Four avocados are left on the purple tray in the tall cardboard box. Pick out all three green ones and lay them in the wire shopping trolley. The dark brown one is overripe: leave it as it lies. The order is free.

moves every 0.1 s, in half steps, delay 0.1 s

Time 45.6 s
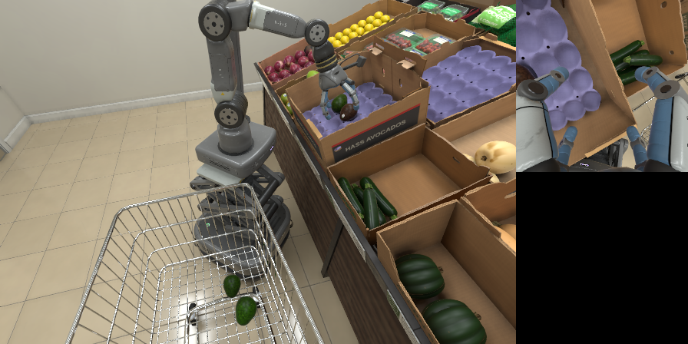C544 R563604428544588481423526442104t500442623i558500623m500558623r442500623e470545445

R522512613503472497500
R516512615504472496500
R510514613503474497500
R502514606504474498500
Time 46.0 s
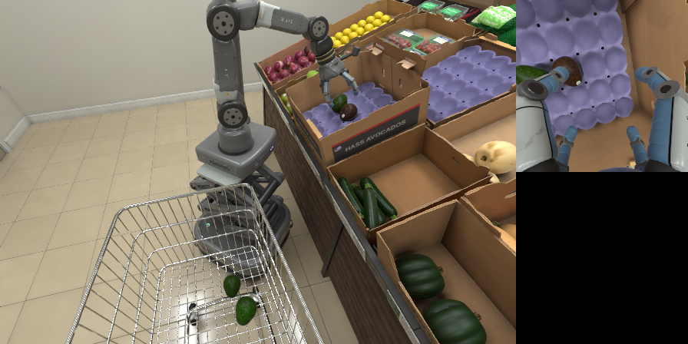C544 R568606453549587491437528427104t500442623i558500623m500558623r442500623e473545445

R500514596504476498500
R498514584503480497500
R498516568501484499500
R500518551503488500500
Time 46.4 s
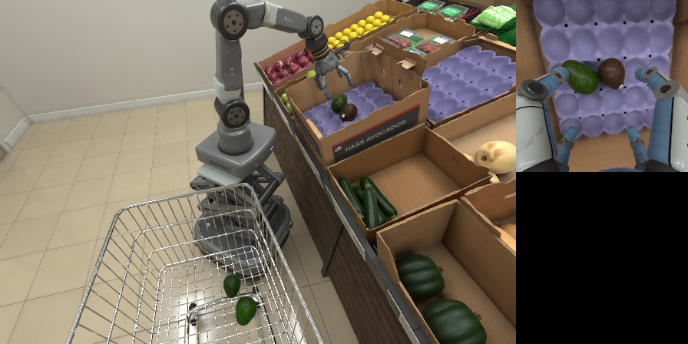C544 R568609475550586501450530418104t500442623i558500623m500558623r442500623e477545448

R500514530
R501506511
R499500501
hold
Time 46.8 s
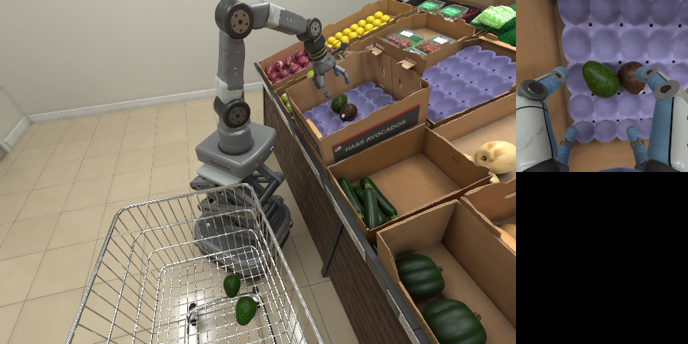C544 R568612482550586504455530416104t500442623i558500623m500558623r442500623e480545450

hold
hold
hold
R498498496
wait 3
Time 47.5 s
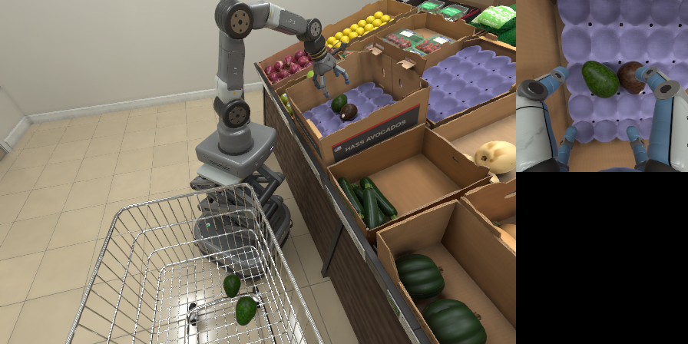C544 R568613482550586504455530416104t500442623i558500623m500558623r442500623e480545449

R507514501500498500500t500497500i503500500m500503500r497500500
R517532502
R524546506497498500500i503500500
R527552505496496502500
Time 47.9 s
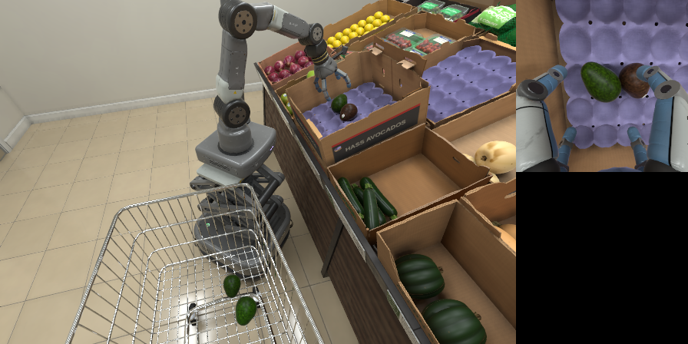C544 R571617483550586504456530416108t500439623i561500623m500561624r439500623e483546451

R527550505
R524544503t500507500i495500500m500496500r505500500
R520536502
R516530500i495500500r505500500
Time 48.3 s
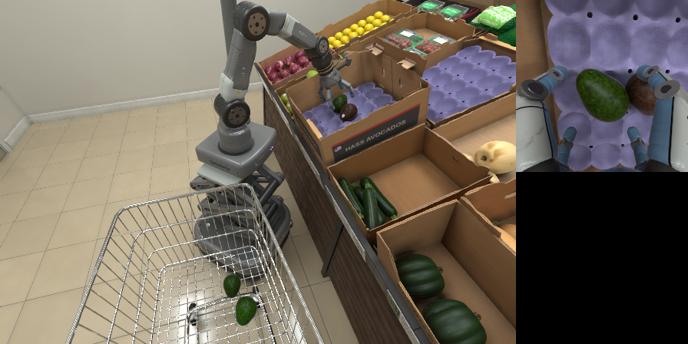C544 R577628484549587504457528414104t500442623i559500623m500559624r441500623e492548455

R513522501i495500500m500496500r505500500
R508516499i495500500m500496500r505500500
R504508498t500501500i495500500m500496500r505500500
Rt500502500i495500500m500496500r505500500
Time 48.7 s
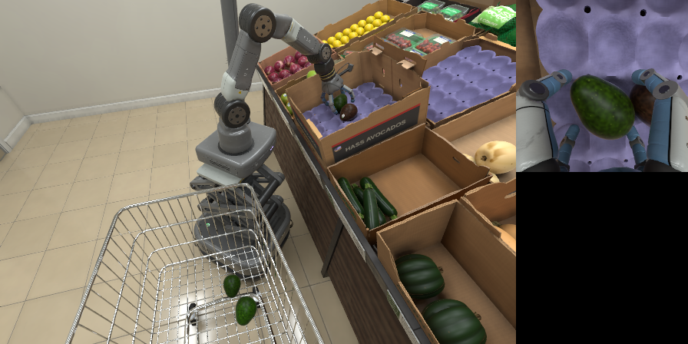C544 R580633484549587504457528414096t500446623i553500623m500555623r447500623e496550456

Rt500503500i495500500m500496500r505500500
Rt500503500i495500500m500496500r505500500
Rt500503500i495500500m500496500r505500500
Rt500504500i495500500m500496500r505500500
Rt500499500i495500500m500501500r505500500
Ri495500500m500501500r505500500
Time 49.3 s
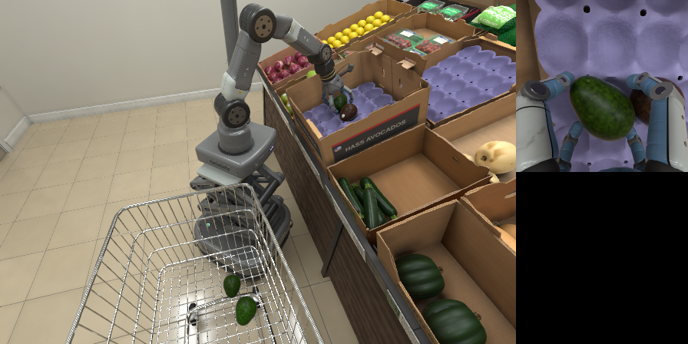C544 R580633484549587504457528414087t500449623i545500623m500550623r455500623e497550456

Ri495500500r505500500
Ri495500500r505500500
Ri495500500r505500500
Ri495500500r505500500
Ri495500500r505500500
Ri495500500r501500500
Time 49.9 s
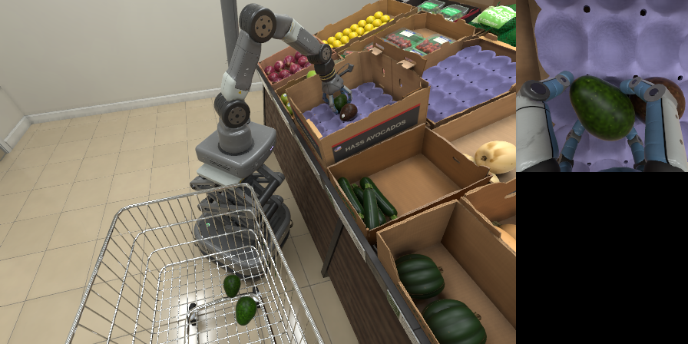C544 R580633484549587504457528414090t500448623i536500623m500551623r463500623e497550456

Ri495500500r499500500
Rt500505500i496500499m500496500r505500499
Rt500509500i491500498m500490500r511500498
Rt500512500i486500496m500485499r516500496
Rm500485499
Rt500510499
R497494497t500509499
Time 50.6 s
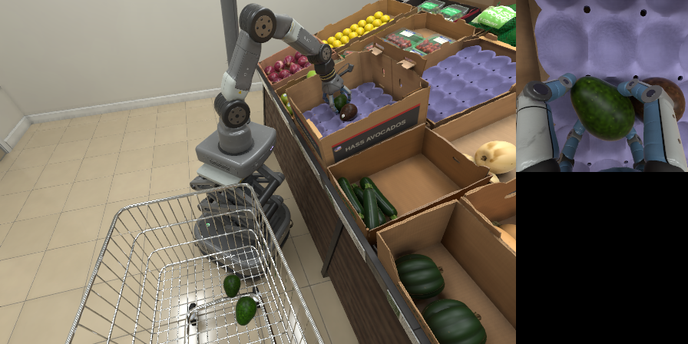C544 R580633484549587504457528414084t500452623i533500623m500549623r464500623e497550456

R491482495i486500496
R485468487499502499500
R481454473499504499500
R479444457499508499500
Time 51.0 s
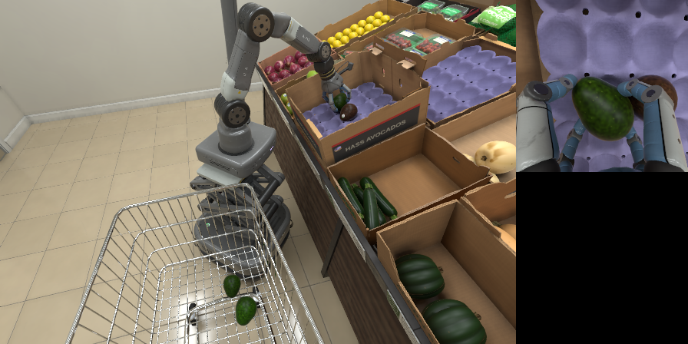C544 R578630483549587503456528415082t500453623i533500623m500548623r465500623e494549455

R478440440497512500500
R477440426497516500500
R478442419497518500500
R478446416497518500500
